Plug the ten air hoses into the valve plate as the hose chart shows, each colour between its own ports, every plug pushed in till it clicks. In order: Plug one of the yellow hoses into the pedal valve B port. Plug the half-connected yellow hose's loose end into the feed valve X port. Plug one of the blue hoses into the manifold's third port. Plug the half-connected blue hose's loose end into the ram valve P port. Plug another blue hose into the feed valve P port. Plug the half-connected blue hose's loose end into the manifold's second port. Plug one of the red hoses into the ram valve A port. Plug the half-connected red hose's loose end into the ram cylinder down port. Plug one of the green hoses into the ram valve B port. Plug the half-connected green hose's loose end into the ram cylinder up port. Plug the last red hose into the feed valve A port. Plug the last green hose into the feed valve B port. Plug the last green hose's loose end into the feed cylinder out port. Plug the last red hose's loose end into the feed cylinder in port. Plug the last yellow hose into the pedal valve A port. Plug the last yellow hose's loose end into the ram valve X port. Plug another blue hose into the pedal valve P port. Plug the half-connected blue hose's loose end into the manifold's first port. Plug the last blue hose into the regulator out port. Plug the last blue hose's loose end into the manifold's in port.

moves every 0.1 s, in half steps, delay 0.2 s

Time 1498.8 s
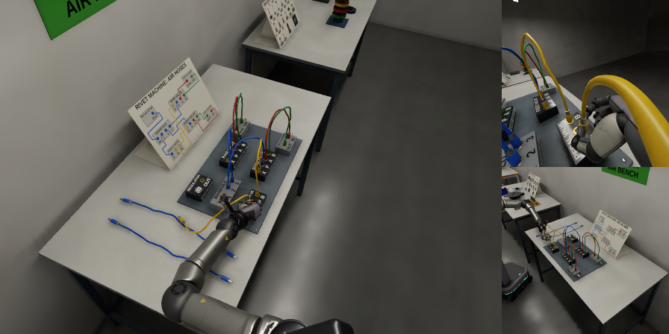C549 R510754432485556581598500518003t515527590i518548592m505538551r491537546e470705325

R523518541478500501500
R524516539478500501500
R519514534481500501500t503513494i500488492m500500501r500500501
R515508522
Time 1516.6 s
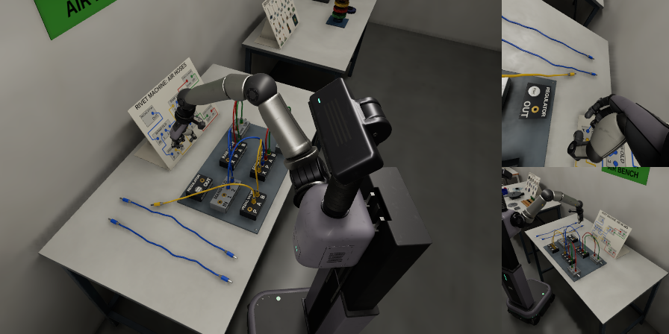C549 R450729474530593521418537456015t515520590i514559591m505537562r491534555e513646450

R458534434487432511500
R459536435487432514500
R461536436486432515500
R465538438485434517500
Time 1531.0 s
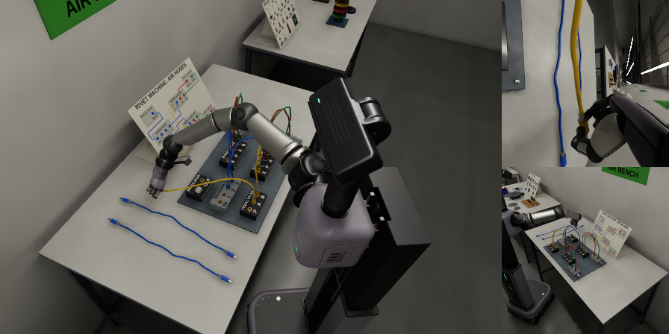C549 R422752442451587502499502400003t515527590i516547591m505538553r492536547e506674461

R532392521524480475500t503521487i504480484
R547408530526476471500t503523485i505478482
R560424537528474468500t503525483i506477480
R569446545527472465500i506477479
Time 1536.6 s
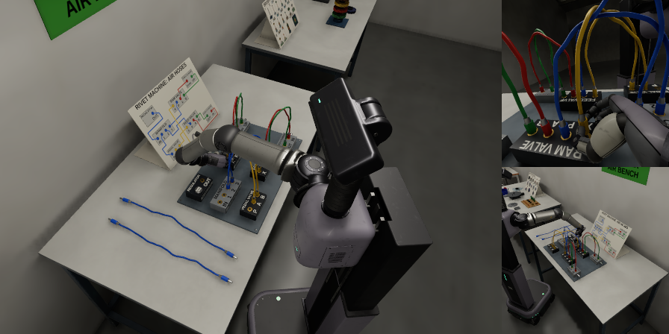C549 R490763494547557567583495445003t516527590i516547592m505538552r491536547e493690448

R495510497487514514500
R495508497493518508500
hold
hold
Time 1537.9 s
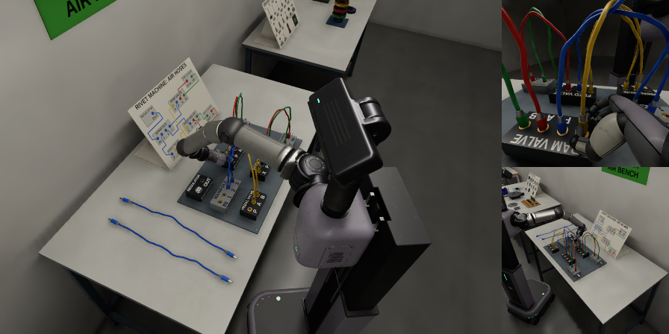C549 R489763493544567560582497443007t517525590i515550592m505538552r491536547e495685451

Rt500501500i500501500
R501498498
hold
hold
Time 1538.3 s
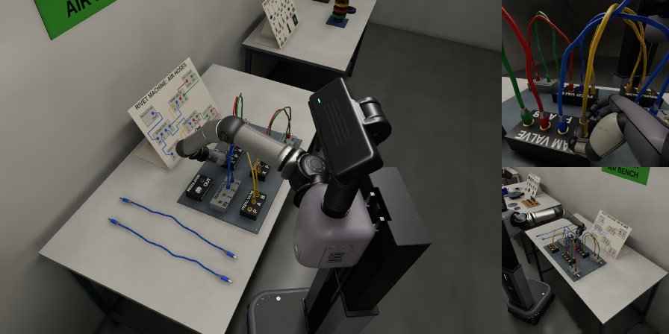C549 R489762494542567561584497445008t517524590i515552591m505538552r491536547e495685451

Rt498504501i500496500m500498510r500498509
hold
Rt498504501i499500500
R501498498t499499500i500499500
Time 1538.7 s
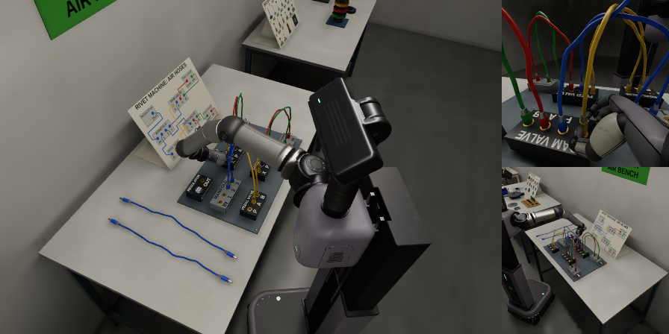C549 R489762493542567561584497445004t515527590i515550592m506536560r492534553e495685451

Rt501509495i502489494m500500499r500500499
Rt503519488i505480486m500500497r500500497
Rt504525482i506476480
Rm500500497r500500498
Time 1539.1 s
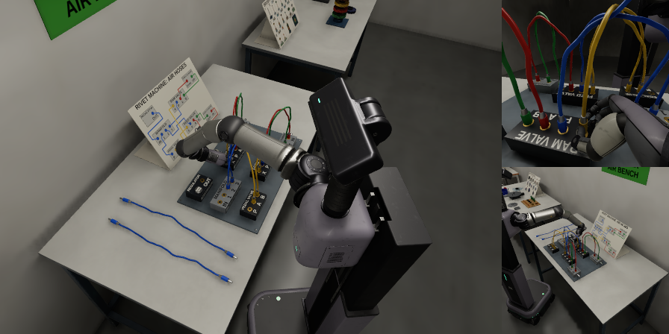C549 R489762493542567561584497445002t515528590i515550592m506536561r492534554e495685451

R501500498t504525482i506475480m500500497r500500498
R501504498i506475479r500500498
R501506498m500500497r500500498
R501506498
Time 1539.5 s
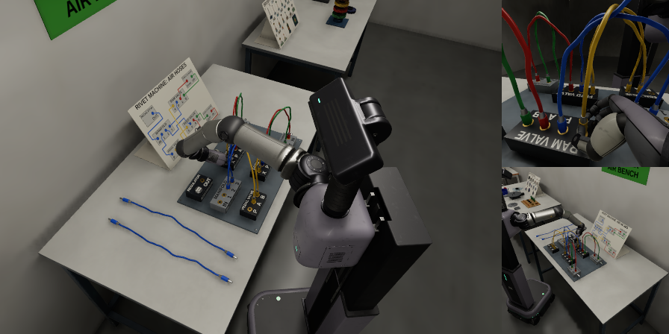C549 R489762493542567561584497445002t515529590i515550592m506536557r492534552e495685451

Ri506474478m500500498r500500498
hold
Rm500501498r500501498
hold
R500506500500502500500
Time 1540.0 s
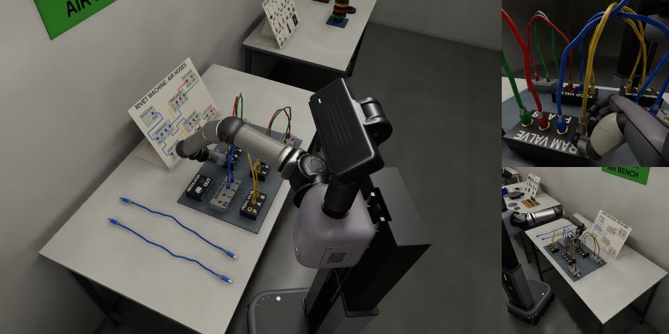C549 R489763493542567561584497445002t516529590i515550592m506537553r492535548e495685451

R498512499500516500500
R497518501500530500500r500501499
R497518501499542502500
R498516503499546502500
R498514503499542502500
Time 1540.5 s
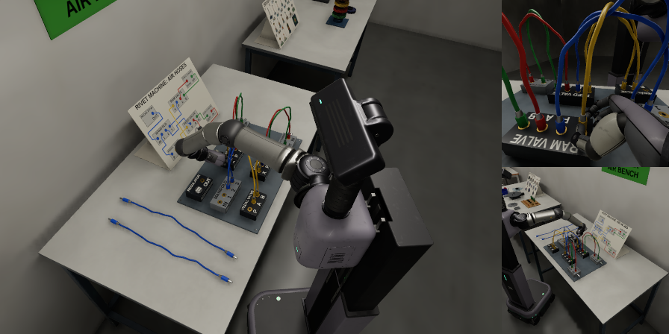C549 R489763493550567555576497435002t518529590i516550592m506537553r492536547e495692451

R504512505500538500500
R507510504501534498500e520588493
R501512498500516500500e501554482
R498512496500488500500e472494468
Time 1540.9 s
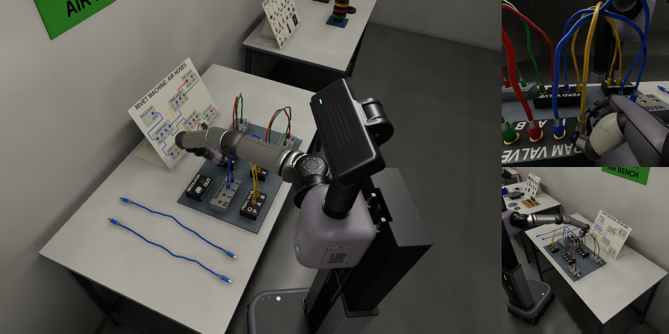C549 R489764493561567542558498419002t518529590i515550592m506537553r492536547e498704452

R498512496499466502500e460442458
R501510498499456502500e455422453
R503506499499460502500e463434460
hold
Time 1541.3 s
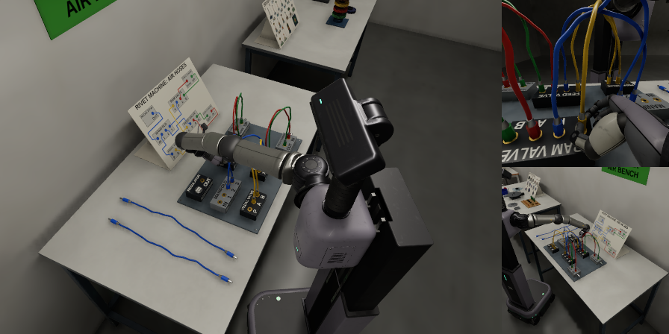C549 R489765493555567551569497428002t519529590i515550592m506537553r492536547e493700446

R500504500500488500500
R500506500500496500500
hold
hold
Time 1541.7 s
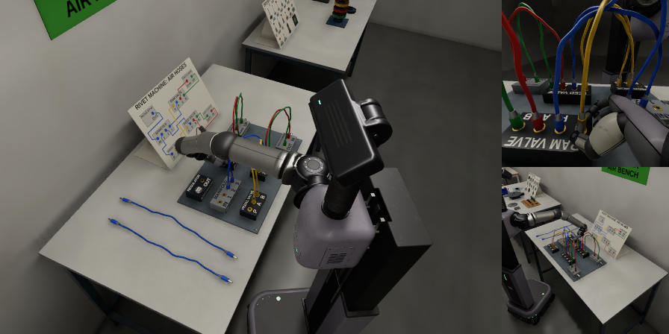C549 R489765493551567555575497434002t519529590i515550592m506537553r492536547e490695443

R502510501500484500500
R502514501500474500500
R502514501500474500500
R500514500499484502500
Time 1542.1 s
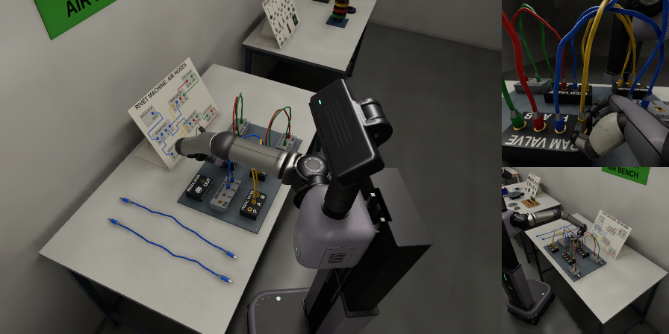C549 R489765493547567558579497439002t519529590i515550592m506537553r492536547e489693441

hold
hold
hold
R499510502500514500500
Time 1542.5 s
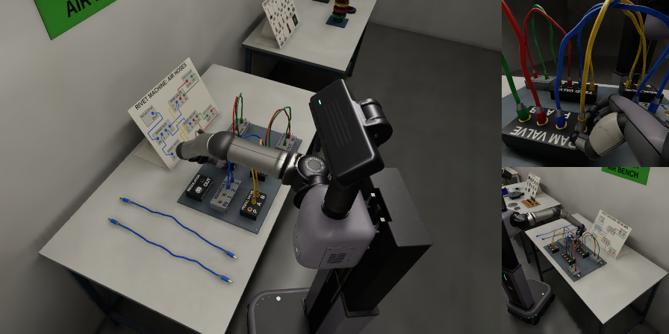C549 R489766493543567561583498444002t519529590i515550592m506537553r492536547e488691439

R499514502500526500500
R499514502500526500500
R499514502
hold
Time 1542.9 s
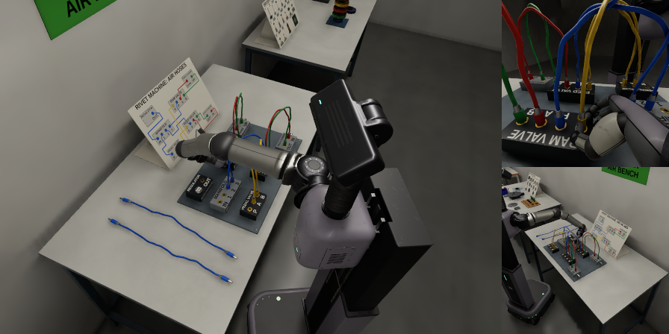C549 R489766493550567556576497435002t519529589i516550592m506537553r492536547e490695442

hold
hold
R500506500t499519487i504479485
R500500500500500500500t499507496i501492496
R500496500t500499500i500501500
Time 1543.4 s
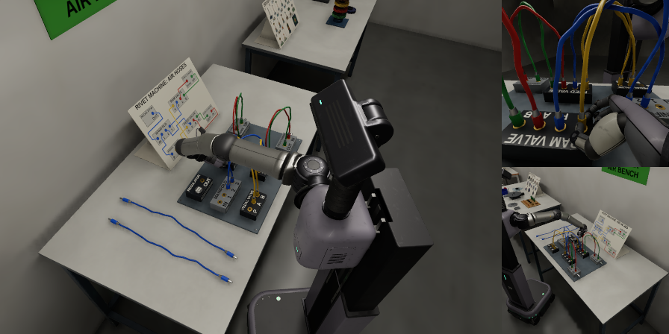C549 R489766493550567555575497434002t519529590i516550592m506537553r492536547e490696443

R499496497t500498500i500502500
R493494489t500496500i500503500
R485492475t500495500i500504500
R478490457494500494500t498493501i499508500m500499504r500499504
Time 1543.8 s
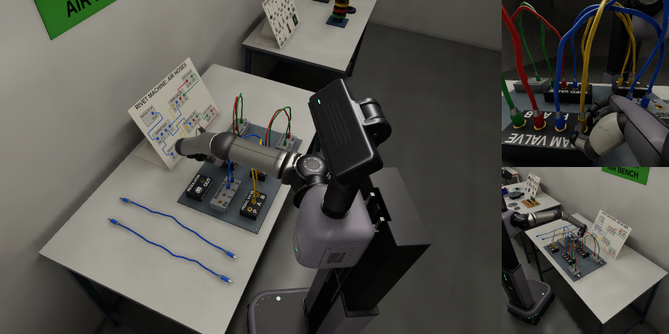C549 R489766493550567555576497435005t519527589i516553592m506537553r492536547e490695443

R476488442491500488500t497494501i499506500m500500505r500498505
R478488434485500482500t496496501m500500506r500498506
R481488433483500481500m500500505r500499504
R486490441483500481500m500500504r500500503
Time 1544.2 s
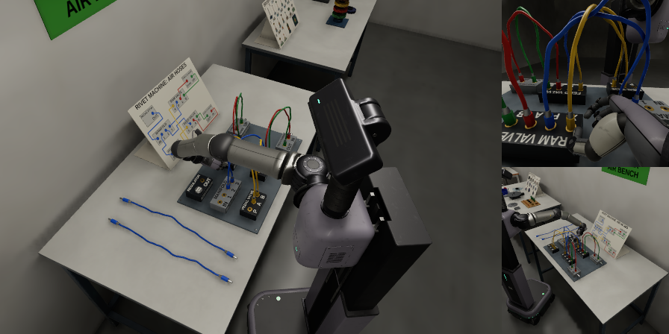C549 R485764486553566553576492435015t517521590i515559592m506537557r492534551e488695439

R490492450486500485500t499500500i500499500r500500502
R496494467490500490500t499500500
R498496483
Rm500500501
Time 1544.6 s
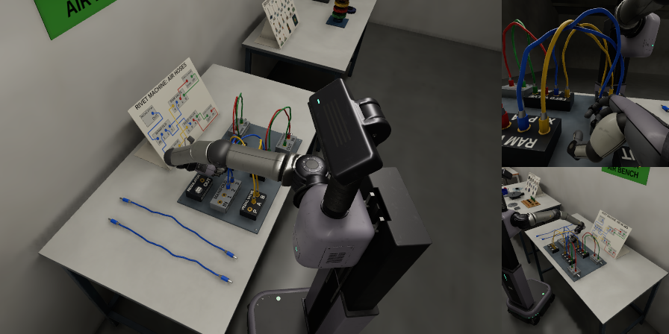C549 R483763477559565547574479436015t515520591i515559592m506537562r492534555e487698436

hold
hold
R499476497501498503500
R497452494499496506500
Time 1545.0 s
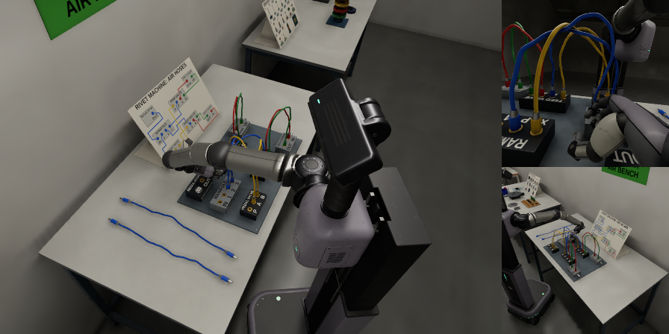C549 R482763476560565546574477437015t514520591i515559592m506537562r492534555e487699436

R490418490496492514500
R487392486496490519500
R486372485496488523500e508354475
R486362485496488523500
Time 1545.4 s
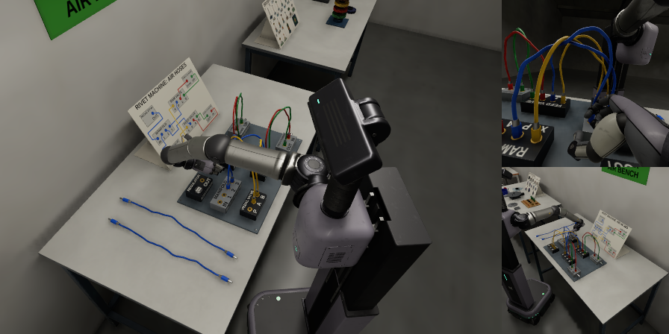C549 R481752475554569547577480440015t514520591i515559592m506537563r492534555e486684434

R486358485496488523500
R484360484494488522500
R486364485494488522500
R486374485495488520500
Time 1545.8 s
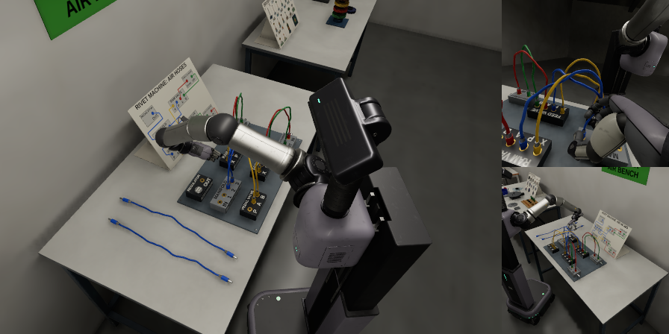C549 R477727472539578549584491447015t514520591i515559592m506537563r492534555e491660430

R489388487496490519500
R490408490496492514500
R495438493497496510500
hold
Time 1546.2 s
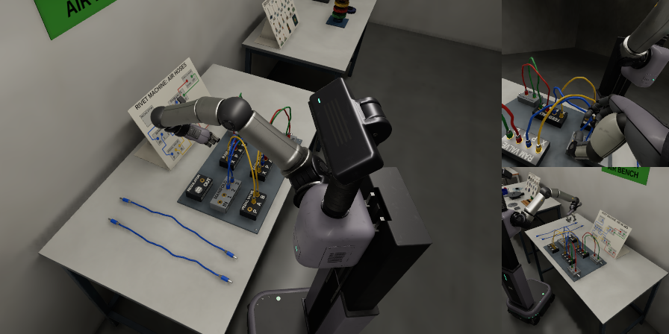C549 R474709470528583549588499452015t514520591i515559592m506537563r492534555e499646427

R499490497
hold
hold
hold
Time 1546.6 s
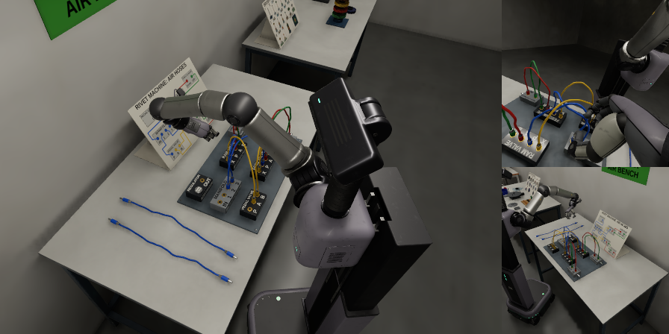C549 R474707470527584548588499452015t514520591i515559592m506537563r492534555e501645427

hold
B500500501
B499503507
B498508520
B496514535
B494520549
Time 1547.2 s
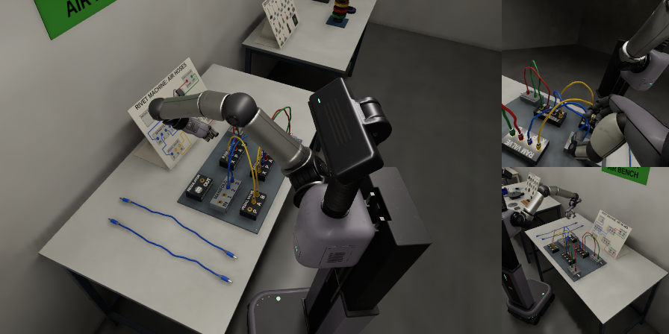C549 R472707467526584548589499454015t514520591i515559592m506537563r492534555e500645424

B492525560
B491528569
B490529575
B490530578
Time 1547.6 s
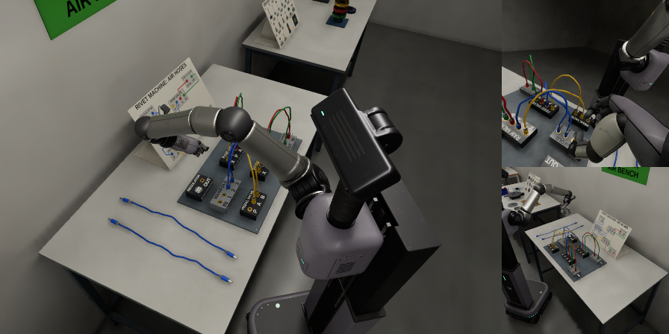C549 R462707439517584552595499469015t514520591i515559592m506537563r492534555e497645402

B490530577
B491529573
B491526566
B493523556
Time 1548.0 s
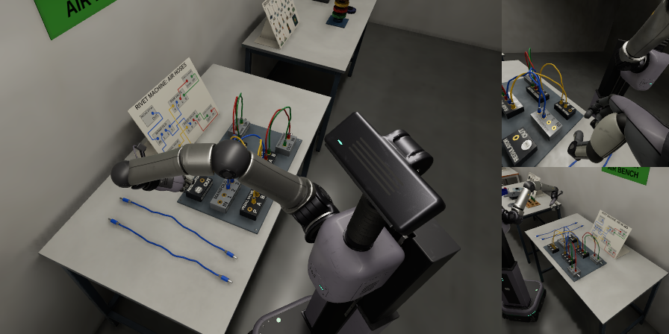C549 R456707406507584555599499489015t514520591i515559592m506537563r492534555e498645373

B495518544
B497512531
B498506516
hold
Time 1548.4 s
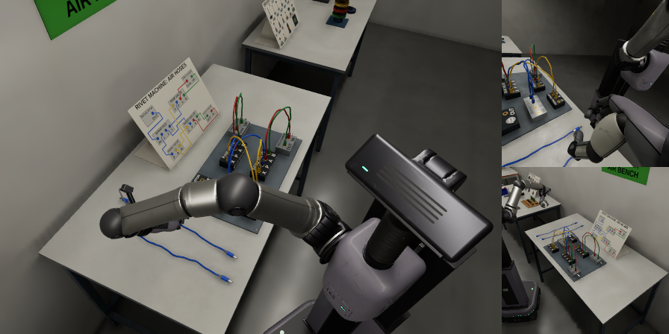C549 R456707378498583555600500505015t514520591i515559592m506537563r492534555e501645356

hold
hold
hold
hold
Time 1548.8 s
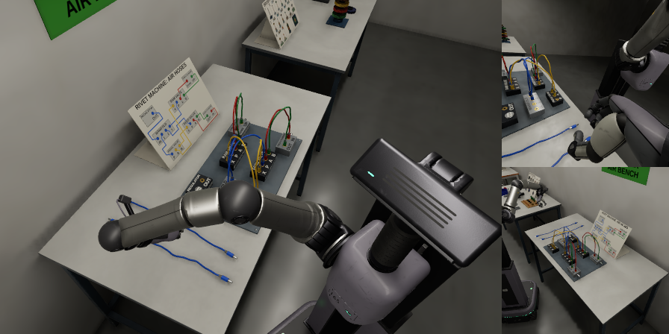C549 R456707377498584555600499505015t514520591i515559592m506537563r492534555e502645355

R520496498505504503500
R537496501512508507500
R558496499523514516500
R571496497535518523500
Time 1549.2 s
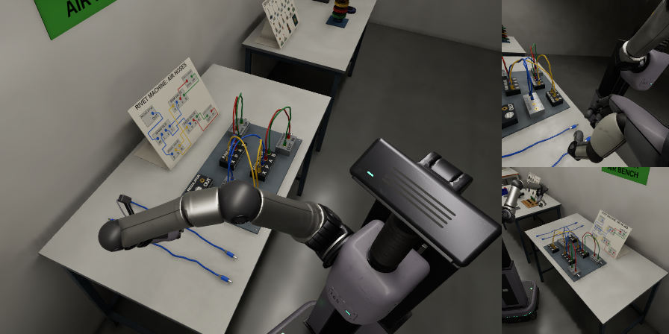C549 R458707377498582557600501504015t514520591i515559592m506537563r492534555e503643354

R578498497546520529500
R582498499553520533500
R582500499556520535500
R581500501555518537500e561498415
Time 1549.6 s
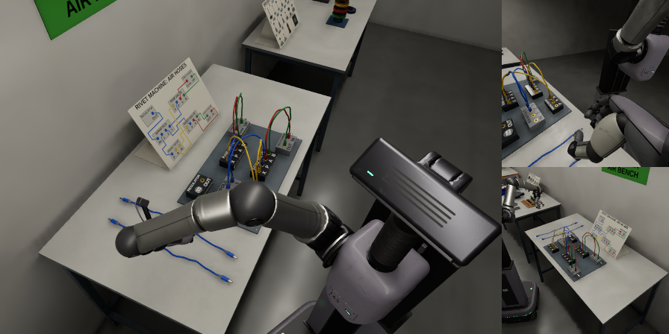C549 R468706377494569572599513496015t514520591i515559592m506537563r492534555e512638346

R578500501556518539500e560504421
R575502502555516541500e551504440
R571502505555514544500e542498464
R566502506553512547500e532492484
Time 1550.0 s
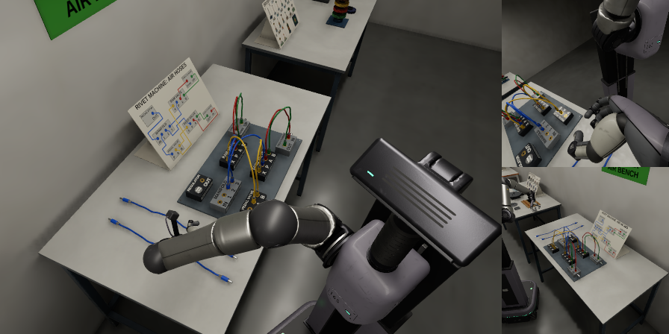C549 R483705378490537593592539494015t514520591i515559592m506537563r492534555e522638333

R560500507552510549500e525490493
R556500507550510552500e515492497
R549500508548510556500e509494501
R546500508546510559500e502496504
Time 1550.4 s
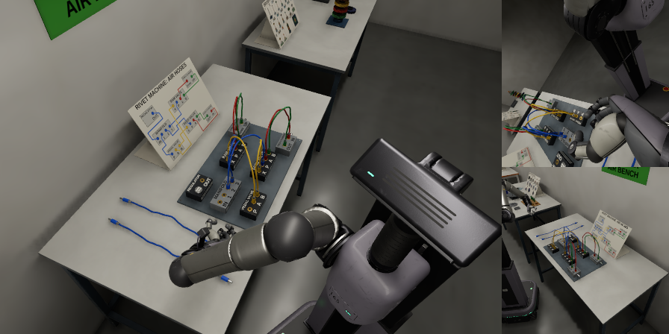C549 R492705380490508599580560503015t514520591i515559592m506537563r492534555e527636331

R538502510545510561500e496498507
R532500512543510565500e491498511
R525500512540510567500e487500511
R518498513536510569500e488500509
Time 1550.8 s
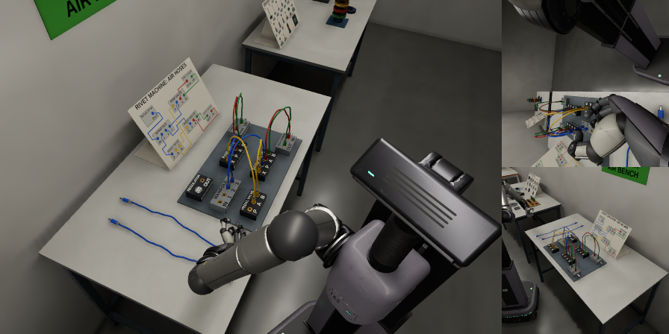C549 R499704381498479598556580519015t514520591i515559592m506537563r492534555e526636331

R513500514533512570500e488504505
R505498515532514572500e487504506
R501498514529516573500e492506498
R494498515525518572500e492504502
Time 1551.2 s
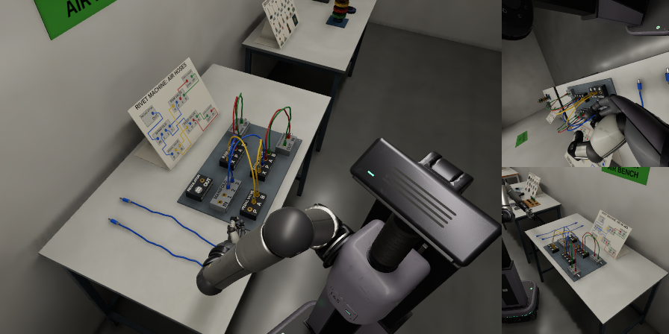C549 R502704383516461591524591535015t514520591i515559592m506537563r492534555e524636332

R489498515522520573500e491502504
R486498515518524573500e492504502
R484500516516528572500e491506495
R481502517514530571500e491510492
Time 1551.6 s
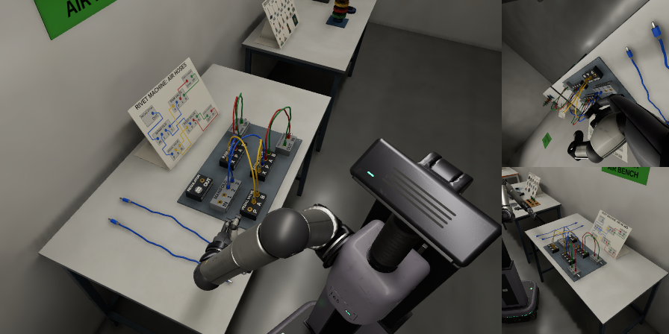C549 R502703386542461582490587547015t514520591i515559592m506537563r492534555e523637333

R479504513515534569500e485512494
R479508513515536566500
R479510513514540564500
R481514512512544563500
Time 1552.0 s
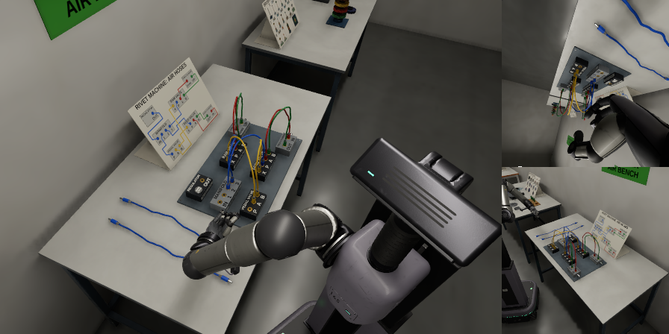C549 R499705388572480566465571561015t514520591i515559592m506537563r492534555e521639332

R482516511511548560500
R485520510512550558500
R489522507514552555500
R494526506514556552500
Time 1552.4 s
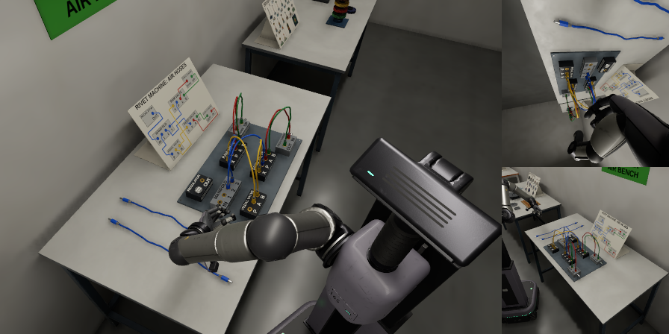C549 R497708389588501547460555573015t514520591i515559592m506537563r492534555e516641333

R498530503516558548500
R501532503516560544500
R502536501518562541500
R504540500519562539500
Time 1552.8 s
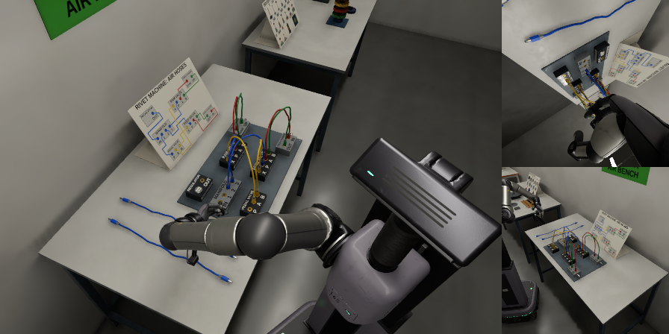C549 R495713390595526518473538588015t514520591i515559592m506537563r492534555e511644335

R504546500521564535500
R504552500523564532500
R504558500523564527500
R504562500525562524500
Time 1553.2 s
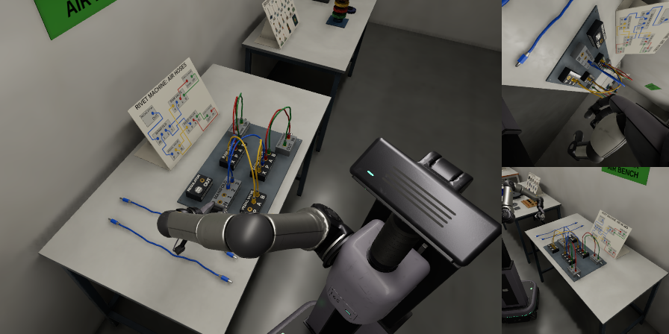C549 R495721389588546488500524597015t514520591i515559592m506537563r492534555e505648338

R505570499527560521500
R505574499528556519500
R504556500521540512500
R503530499
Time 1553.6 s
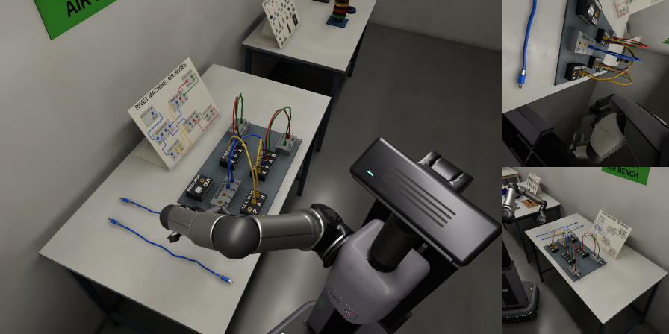C549 R495733388572561467533512594015t514520591i515559592m506537563r492534555e499656340

hold
hold
hold
hold
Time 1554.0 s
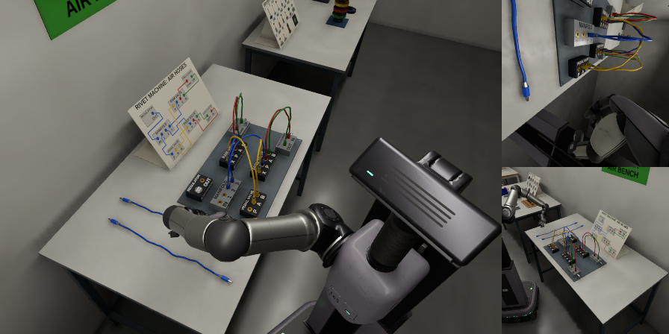C549 R495739388565566462545507589015t514520591i515559592m506537563r492534555e497659340

R503532499510512503500
R503566499519524507500
R503596499520524505500
R501600498
